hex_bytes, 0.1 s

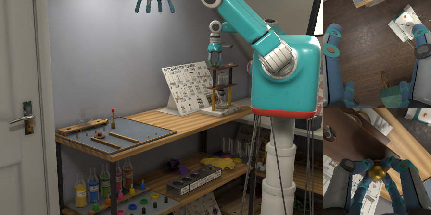R 303 340 2416, 1 100 0, -74 1 -67, 21, tips 0 -17 123, 17 0 124, 0 18 123, -17 0 123. L -28 26 1705, 0 100 0, 31 0 95, 126, tips 0 73 123, 73 0 123, 0 -73 123, -73 0 123. Base. Camera 1493, 0 24 97, 100 0 0

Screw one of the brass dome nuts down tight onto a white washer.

800800800800800800CC28007EB8028158008048008178057E9800804800800800800800800000800800800800800800800800800800800800800800800
